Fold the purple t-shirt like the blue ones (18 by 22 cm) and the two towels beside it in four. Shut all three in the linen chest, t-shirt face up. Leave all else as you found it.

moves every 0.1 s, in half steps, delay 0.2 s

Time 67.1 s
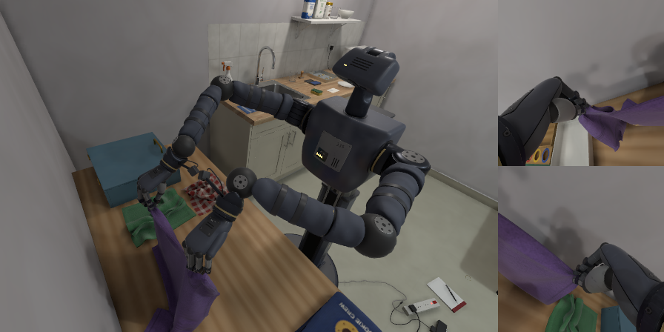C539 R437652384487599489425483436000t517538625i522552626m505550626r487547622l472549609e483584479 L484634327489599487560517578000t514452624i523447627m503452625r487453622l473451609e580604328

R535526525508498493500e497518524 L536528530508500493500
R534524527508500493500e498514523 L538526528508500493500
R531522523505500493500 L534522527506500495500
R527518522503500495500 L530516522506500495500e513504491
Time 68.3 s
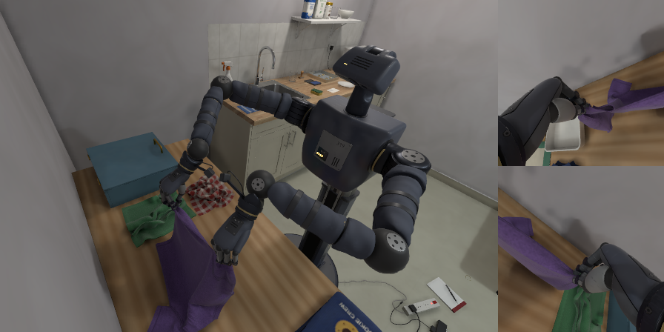C539 R449661394496600497424495435000t517538625i522552626m505550626r487547622l472549609e482587487 L497644338497600496561505579000t514452624i523447627m503452625r487453622l473451609e586609324

hold
hold
L501500502
hold
hold
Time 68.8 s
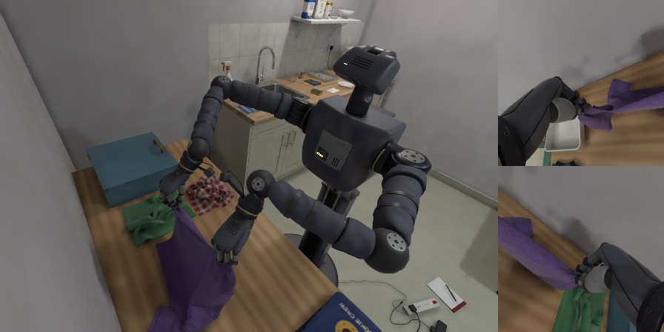C539 R449661394496600497424495435000t517538625i522552626m505550626r487547622l472549609e482587487 L497644338497600496561506579000t514452624i523447627m503452625r487453622l473451609e586609324

hold
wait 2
R505504503 L508502503
R514506507 L515506508502500499500
R522508513 L525510513
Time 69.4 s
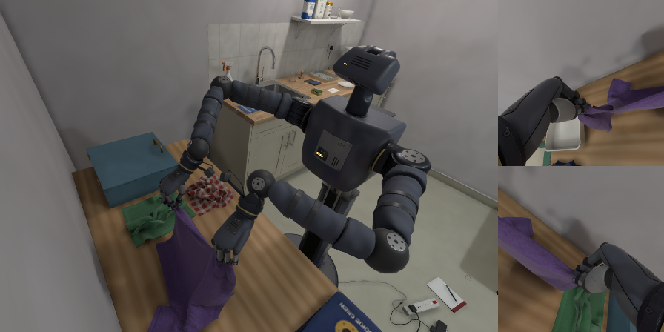C539 R449661394496600497424495435000t517538625i522552626m505550626r487547622l472549609e482587487 L498644338497600496561506579000t514452624i523447627m503452625r487453622l473451609e586609324

R527510516502500499500 L530512519502500499500
R529514518 L533512519
R529514518500500497500 L531514518502500499500
R527512516 L531514518
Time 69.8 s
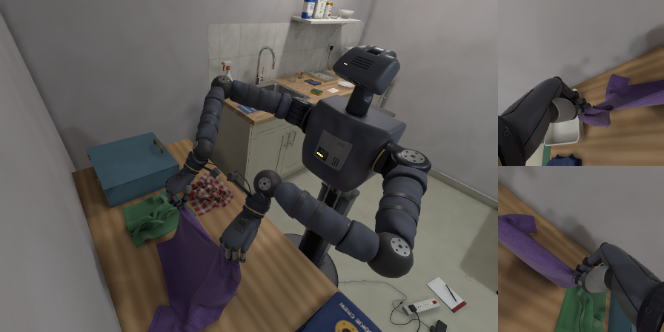C539 R455664398497600498424496435000t517538625i522552626m505550626r487547622l472549609e482588490 L504647342497600497561504579000t514452624i523447627m503452625r487453622l473451609e590611322

R527512516502500499500 L531514518502500499500
R530514516 L531514518503500497500e510502494
R530514516502500499500 L533514519
R527512516503500497500 L533512519
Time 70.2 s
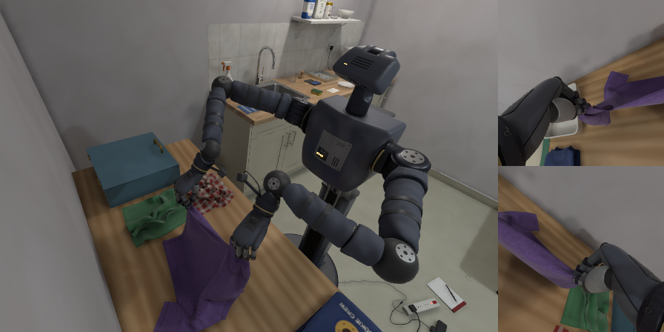C539 R461666401498600498424497435000t517538625i522552626m505550626r487547622l472549609e482589493 L510650345498600498561503579000t514452624i523447627m503452625r487453622l473451609e592613321

R527510516 L530512519502500499500
R529514518502500499500 L530516519
R527514516 L531514518500500497500
R526512515500500497500 L530512516500500497500
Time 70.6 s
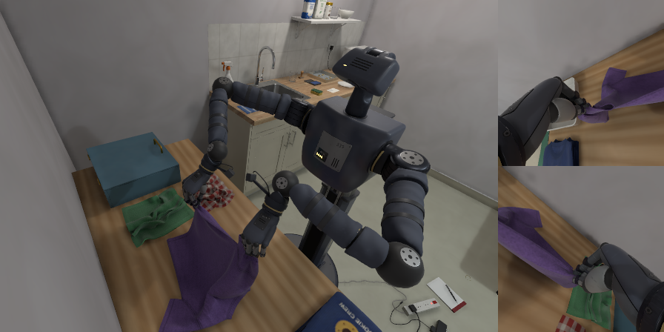C539 R468670405499600499424499435000t517538625i522552626m505550626r487547622l472549609e483591497 L518653350499600499561502579000t514452624i523447627m503452625r487453622l473451609e596615319

R522510513 L526510515503500497500
R516508510502500499500e501496502 L518508511
R511504506 L512506508
R507502502
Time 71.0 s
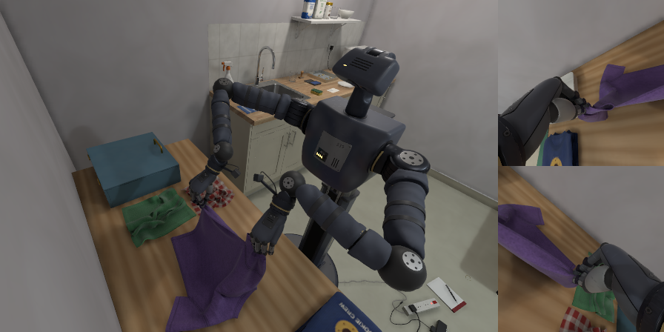C539 R472672408500600499424500435000t517538625i522552626m505550626r487547622l472549609e483592499 L523656353500600500561500579000t514452624i523447627m503452625r487453622l473451609e597617319

hold
R500500500
hold
hold
hold
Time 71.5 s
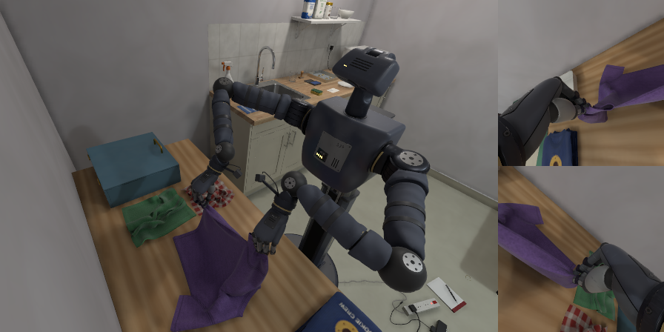C539 R473673408500600500424500435000t517538625i522552626m505550626r487547622l472549609e483592499 L524656354500600500561500579000t514452624i523447627m503452625r487453622l473451609e598618318

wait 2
R504504505 L505504506
R509510511 L510510512
R514516517e500520516 L517518517e501506502
R517520520e501530520 L521522521e501508502
R518522521e503526519 L522524523e501510502
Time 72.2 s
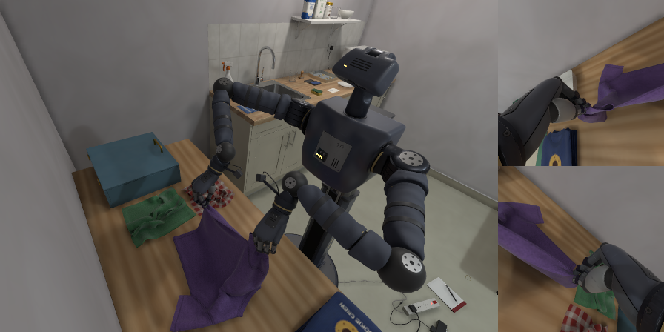C539 R475674410500600500424500435000t517538625i522552626m505550626r487547622l472549609e483594500 L526658356500600500561500579000t514452624i523447627m503452625r487453622l473451609e598619319

R518522521 L520524523e500516503
R518522521 L521524524e498516504
R518522521 L522524523
R520522520 L522522523
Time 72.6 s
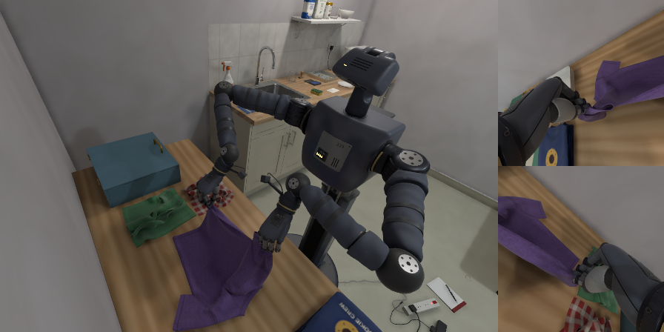C539 R478678414500600500424500435000t517538625i522552626m505550626r487547622l472549609e484598504 L530662360500600500561500579000t514452624i523447627m503452625r487453622l473451609e598621319

R518522521 L521524524
R518522521e506522519 L521524524e494506505
R518522521e507528520 L522524523e491490502
R518522521e507524518 L521522521e491492502
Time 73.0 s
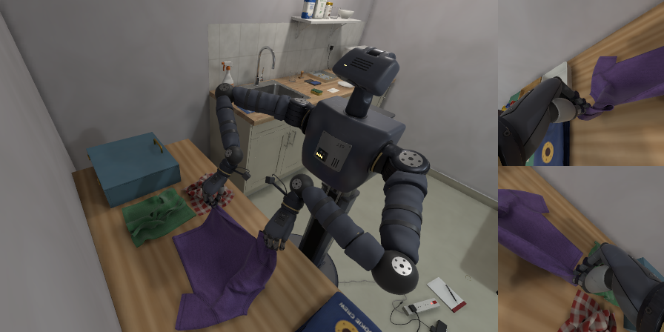C539 R483684419500600500424500435000t517538625i522552626m505550626r487547622l472549609e485602508 L535669366500600500561500579000t514452624i523447627m503452625r487453622l473451609e597625320

R518522521 L520522523e490498504
R518520521 L521524524e487496506
R520520520 L522524523e488500508
R517520520 L520520520e491508508
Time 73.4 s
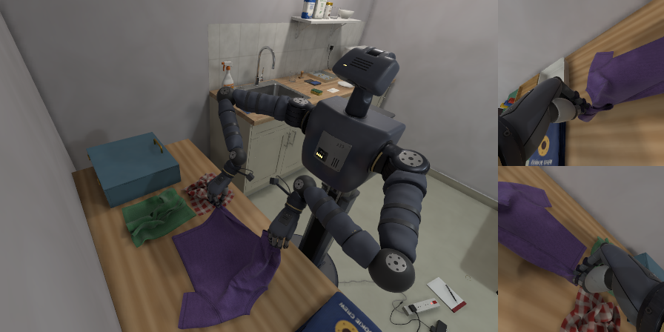C539 R487689424500600500424500435000t517538625i522552626m505550626r487547622l472549609e486606512 L540674371500600500561500579000t514452624i523447627m503452625r487453622l473451609e595624321

R514518517 L517518517e490502506
R510512512 L512514514e488494505
R508508509e505512509 L508508509e490490504
L504504505e493492501
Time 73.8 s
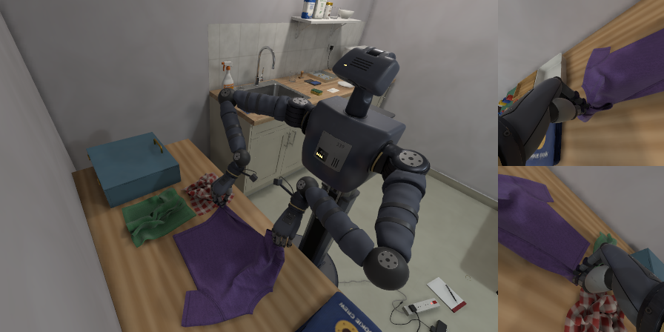C539 R490693428500600500424500435000t517538625i522552626m505550626r487547622l472549609e487608514 L544678375500600500561500579000t514452624i523447627m503452625r487453622l473451609e593624323

hold
hold
R502500499
hold
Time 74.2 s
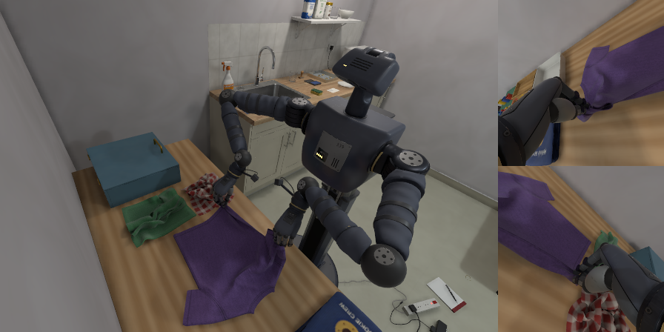C539 R491694429500600500424500435000t517538625i522552626m505550626r487547622l472549609e488610515 L545679376500600500561500579000t514452624i523447627m503452625r487453622l473451609e592623323

R500500500
hold
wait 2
R503506503502500499500 L504508502
R505512506503500497500 L508516506
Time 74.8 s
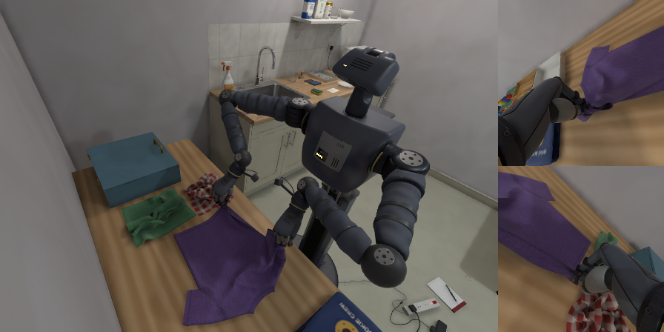C539 R491694428500600500424500435000t517538625i522552626m505550626r487547622l472549609e488610514 L545679376500600500561500579000t514452624i523447627m503452625r487453622l473451609e592623323

R508518509505500496500 L509526511
R510524512505500493500 L508532512
R512528514506500492500 L506536510
R510530515508500491500 L504536507
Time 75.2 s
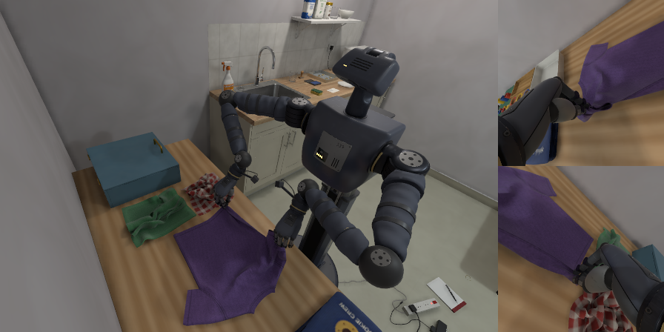C539 R492697430503600502424504435000t517538625i522552626m505550626r487547622l472549609e488611514 L546684378500600500561500579000t514452624i523447627m503452625r487453622l473451609e592625324

R506528510508500491500e500512497 L496528501
R502524506506500492500e502516499 L489516494502500499500
R500516503 L478506484503500497500
R498510501502500499500 L470498478503500497500e503482492
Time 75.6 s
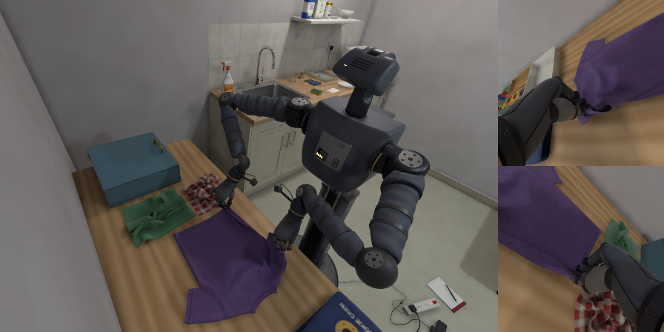C539 R494704433510599508425513435000t517538625i522552626m505550626r487547622l472549609e488614513 L545691379501600501561499579000t514452624i523447627m503452625r487453622l473451609e592630325

R497504500 L468496475504500499500e503478492
R497504500 L469498477504500499500
R497506500 L469498477
R496506498 L466498476502500499500
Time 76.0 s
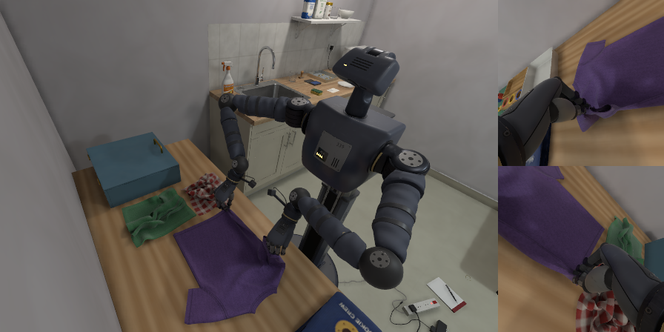C539 R494705433511599509425514435000t517538625i522552626m505550626r487547622l472549609e488614513 L539691374503600503561496579000t514452624i523447627m503452625r487453622l473451609e593626323

R496506498 L468504478
R496508495 L470512478
R496508495 L472516480
R493506495 L473520481e494498502
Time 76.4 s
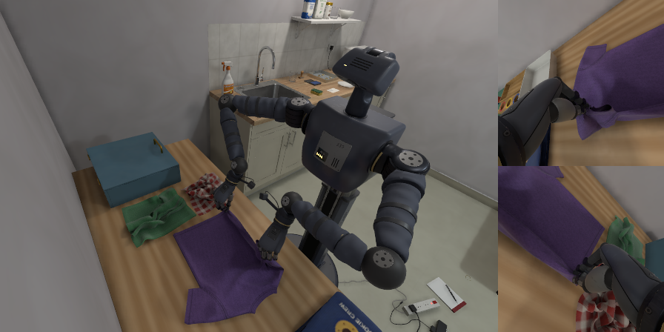C539 R493707433511599509425514435000t517538625i522552626m505550626r487547622l472549609e487615512 L532691369503600504561495579000t514452624i523447627m503452625r487453622l473451609e593625323

R493508495 L474522483
R493508495 L476522484
R495508497 L476526484
R495508497 L477526483498500501500
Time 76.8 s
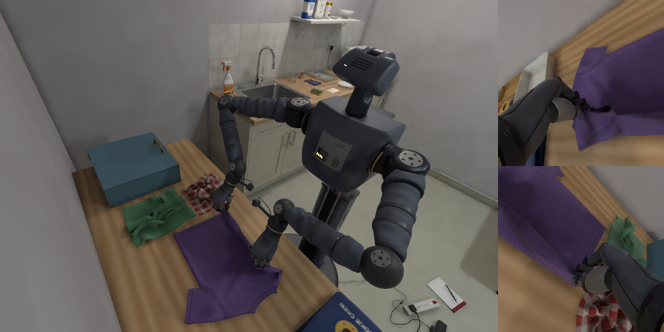C539 R491709431511599509425514435000t517538625i522552626m505550626r487547622l472549609e487616510 L526696364503600504561495579000t514452624i523447627m503452625r487453622l473451609e592626324

R493508495 L478526484497500503500
R493508495 L480528486497500503500
R495508497 L481532487497500503500
R495508497 L482530489497500503500
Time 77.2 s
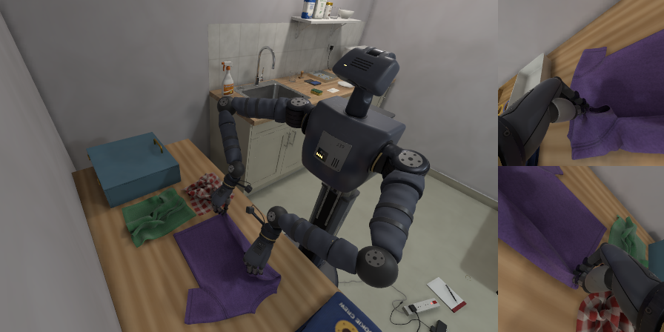C539 R490710431511599509425514435000t517539625i522552626m505550626r487547622l472549609e487616509 L521702361502600503561496579000t514452624i523447627m503452625r487453622l473451609e591628325

R496508498 L485528489497500503500
R496506498 L488526492497500503500e492508509
R499504498 L492520494
R499504498 L493512495498500501500
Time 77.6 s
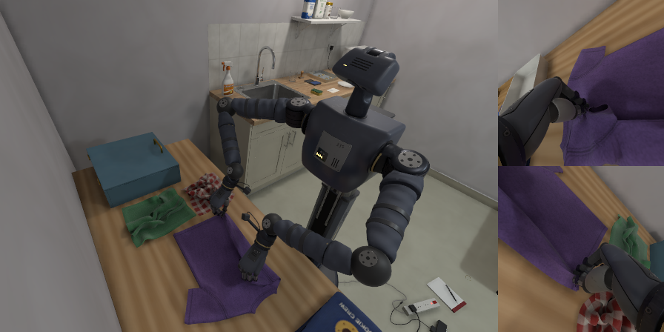C539 R489712430511599509425514435000t517539625i522552626m505550626r487547622l472549609e486617508 L517709359501600501561499579000t514452624i523447627m503452625r487453622l473451609e590632327

hold
L500502500
hold
hold
